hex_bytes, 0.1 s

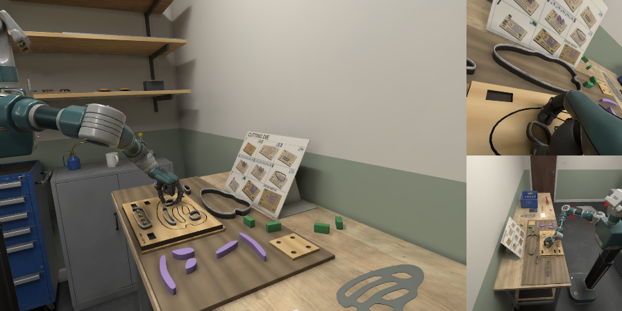R -262 365 1051, 0 100 0, 100 0 -5, 36, tips 15 20 124, 24 72 126, 7 71 125, -10 42 58, -22 41 53. Base. Camera 416, -1 19 98, 100 5 0

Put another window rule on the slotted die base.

8107EE7678008008009DA8008008008008008008008008008018158257F28067EE800800800
